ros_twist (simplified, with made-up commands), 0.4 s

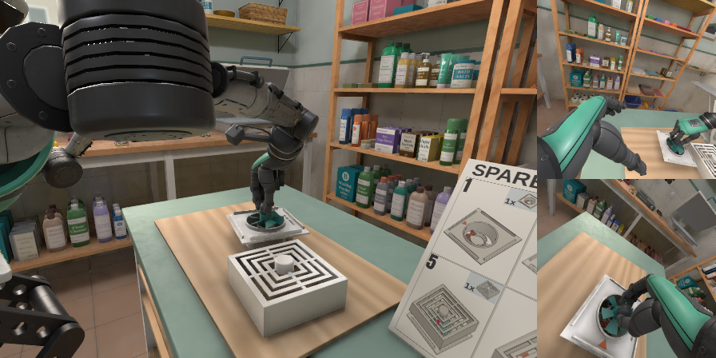R 478 -307 98, 0 0 -100, 47 88 0, 16, tips 15 29 124, 24 58 125, 6 62 125, -10 40 62, -21 40 56. L 490 7 299, -2 -78 -63, -99 11 -11, 96, tips 15 12 123, 21 -106 124, 4 -106 125, -13 -107 122, -28 -104 102. Camera 18 -710 338, 73 62 -28, 65 -76 1

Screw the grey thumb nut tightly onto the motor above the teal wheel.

right_twist: {linear: {x: 0.005, y: 0.002, z: 0.001}, angular: {x: 0.00, y: 0.00, z: -1.61}}
right_gripper: {position: 0.001}
right_thumb: {thumb_x: 0.000, thumb_y: 0.010, thumb_z: -0.003}
right_index: {index_x: -0.001, index_y: -0.006, index_z: -0.001}
right_middle: {middle_x: 0.001, middle_y: -0.004, middle_z: -0.001}
right_ring: {ring_x: 0.000, ring_y: 0.000, ring_z: -0.004}
right_little: {little_x: -0.001, little_y: 0.001, little_z: -0.006}
left_twist: {linear: {x: 0.000, y: 0.000, z: 0.000}, angular: {x: 0.00, y: 0.00, z: 0.00}}
left_gripper: {position: 0.096}
left_thumb: {thumb_x: 0.000, thumb_y: 0.000, thumb_z: 0.000}
left_index: {index_x: 0.000, index_y: 0.000, index_z: 0.000}
left_middle: {middle_x: 0.000, middle_y: 0.000, middle_z: 0.000}
left_ring: {ring_x: 0.000, ring_y: 0.000, ring_z: 0.000}
left_little: {little_x: 0.000, little_y: 0.000, little_z: 0.000}
